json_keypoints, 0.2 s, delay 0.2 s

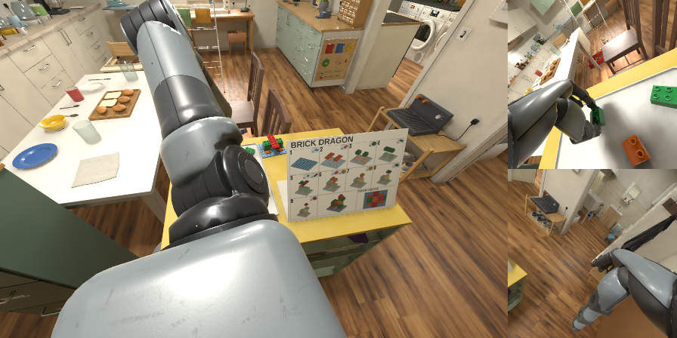R 617 -34 1320, 0 0 -100, 100 0 0, 96, tips 17 -13 122, 29 106 123, 6 107 125, -18 107 121. L 138 717 915, -1 -1 -100, 18 -98 0, 13, tips 14 -26 123, 25 -66 125, 6 -45 64, -14 -43 56. Base. Head 71 49. Camera 75 74 1512, 21 62 -75, 95 -33 0
{"right": {"points": [616.2, -33.9, 1440.0, 558.5, -34.0, 1319.8, 674.5, -34.0, 1320.1], "thumb": [16.9, -12.7, 121.9], "index": [29.1, 106.0, 123.5], "middle": [5.6, 107.0, 124.6], "ring": [-18.0, 106.8, 121.1]}, "left": {"points": [139.7, 717.6, 1035.2, 141.2, 700.7, 915.3, 135.2, 733.1, 915.2], "thumb": [13.9, -26.0, 123.0], "index": [25.2, -66.0, 124.5], "middle": [5.6, -45.1, 63.8], "ring": [-13.6, -43.0, 56.1]}, "base": [0.0, 0.0, 0.000], "head": [1.238, 0.854]}

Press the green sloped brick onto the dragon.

{"right": {"points": [617.0, -33.9, 1439.7, 559.2, -34.0, 1319.6, 675.2, -34.0, 1319.8], "thumb": [16.8, -12.7, 121.9], "index": [29.1, 105.9, 123.5]}, "left": {"points": [109.5, 719.1, 1002.6, 110.8, 708.3, 882.7, 107.1, 728.0, 882.5], "thumb": [21.4, -53.4, 113.8], "index": [23.3, -39.3, 113.3], "middle": [5.6, -45.2, 63.8], "ring": [-13.5, -43.1, 56.0]}}
